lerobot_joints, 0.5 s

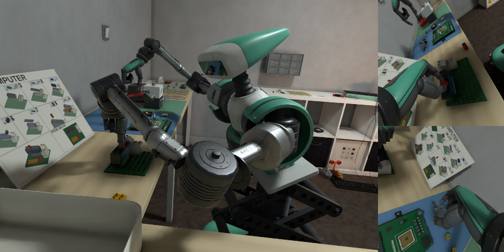R joints 125 74 -65 104 97 -86 8, 561 -306 188, -1 0 -100, 91 42 -1, 25, tips 15 19 124, 15 74 125, 6 44 74, -10 40 66, -21 39 60. L joints 109 42 -65 96 110 -80 -35, 561 64 82, -1 -3 -100, -1 100 -3, 1, tips 15 -35 124, 16 -59 125, 6 -45 63, -10 -42 56, -22 -42 51. Torso joints 51. Base. Camera 464 778 379, -15 -94 -31, -99 14 6
{"right_j1.pos": 124.8, "right_j2.pos": 73.8, "right_j3.pos": -64.7, "right_j4.pos": 103.9, "right_j5.pos": 97.1, "right_j6.pos": -86.4, "right_j7.pos": 8.2, "right_grip.pos": 26, "right_thumb_x.pos": 15.0, "right_thumb_y.pos": 19.3, "right_thumb_z.pos": 124.0, "right_index_x.pos": 15.3, "right_index_y.pos": 74.0, "right_index_z.pos": 125.2, "right_middle_x.pos": 6.5, "right_middle_y.pos": 43.6, "right_middle_z.pos": 74.0, "right_ring_x.pos": -9.9, "right_ring_y.pos": 39.9, "right_ring_z.pos": 66.1, "right_little_x.pos": -21.5, "right_little_y.pos": 38.6, "right_little_z.pos": 60.0, "left_j1.pos": 108.9, "left_j2.pos": 42.2, "left_j3.pos": -65.2, "left_j4.pos": 95.6, "left_j5.pos": 110.1, "left_j6.pos": -79.6, "left_j7.pos": -35.1, "left_grip.pos": 2, "left_thumb_x.pos": 15.2, "left_thumb_y.pos": -35.4, "left_thumb_z.pos": 123.6, "left_index_x.pos": 16.2, "left_index_y.pos": -58.8, "left_index_z.pos": 125.1, "left_middle_x.pos": 6.3, "left_middle_y.pos": -44.9, "left_middle_z.pos": 62.6, "left_ring_x.pos": -10.0, "left_ring_y.pos": -42.4, "left_ring_z.pos": 55.9, "left_little_x.pos": -21.8, "left_little_y.pos": -41.8, "left_little_z.pos": 50.8, "t1.pos": 50.6, "forward.pos": 0.0, "left.pos": 0.0, "turn_left.pos": 0.0}

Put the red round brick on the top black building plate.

{"right_j1.pos": 124.8, "right_j2.pos": 73.6, "right_j3.pos": -64.8, "right_j4.pos": 103.7, "right_j5.pos": 97.0, "right_j6.pos": -86.4, "right_j7.pos": 8.2, "right_grip.pos": 25, "right_thumb_x.pos": 15.2, "right_thumb_y.pos": 19.4, "right_thumb_z.pos": 124.0, "right_index_x.pos": 15.4, "right_index_y.pos": 74.5, "right_index_z.pos": 125.1, "right_middle_x.pos": 6.5, "right_middle_y.pos": 43.5, "right_middle_z.pos": 73.3, "right_ring_x.pos": -9.9, "right_ring_y.pos": 40.1, "right_ring_z.pos": 65.7, "right_little_x.pos": -21.2, "right_little_y.pos": 38.6, "right_little_z.pos": 60.1, "left_j1.pos": 107.5, "left_j2.pos": 42.5, "left_j3.pos": -65.6, "left_j4.pos": 96.0, "left_j5.pos": 109.3, "left_j6.pos": -78.7, "left_j7.pos": -35.7, "left_grip.pos": 0, "left_thumb_x.pos": 20.1, "left_thumb_y.pos": -69.9, "left_thumb_z.pos": 105.4, "left_index_x.pos": 22.9, "left_index_y.pos": -23.4, "left_index_z.pos": 105.0, "left_middle_x.pos": 6.2, "left_middle_y.pos": -45.1, "left_middle_z.pos": 63.3, "left_ring_x.pos": -10.5, "left_ring_y.pos": -41.9, "left_ring_z.pos": 56.5, "left_little_x.pos": -21.0, "left_little_y.pos": -40.9, "left_little_z.pos": 51.4, "t1.pos": 50.3, "forward.pos": 0.0, "left.pos": 0.0, "turn_left.pos": 0.0}
